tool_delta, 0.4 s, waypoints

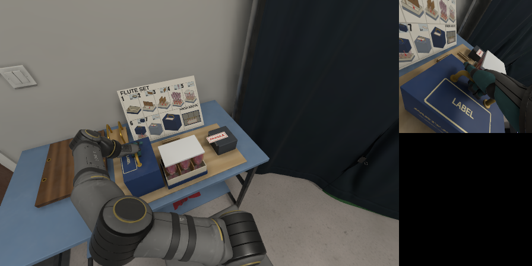R -269 549 402, -12 98 14, 91 5 41, 0, tips 54 81 67, 19 42 52, 4 41 53. Base. Camera 1512, 0 71 71, 100 0 0

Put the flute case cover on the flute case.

R500498494498500500500t500500501i501501496m500501495 B500500500
